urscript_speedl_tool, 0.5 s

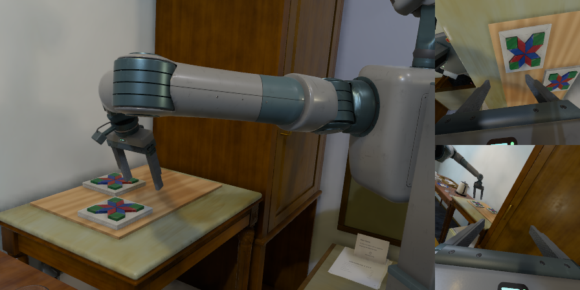R 614 205 1444, -100 7 4, 1 -37 93, 128. L -184 388 1103, 20 92 34, -87 0 50, 100. Base. Camera 509, 2 24 97, 100 -6 0

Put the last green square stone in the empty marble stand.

speedl(in_tool([0.000, 0.000, -0.001, 0.00, 0.00, 0.00]), a=5) # right
rq_move(0) # right
speedl(in_tool([0.032, -0.144, -0.071, -0.01, 0.00, 0.00]), a=5) # left
rq_move(0) # left
set_base([0.000, 0.000, 0.000])
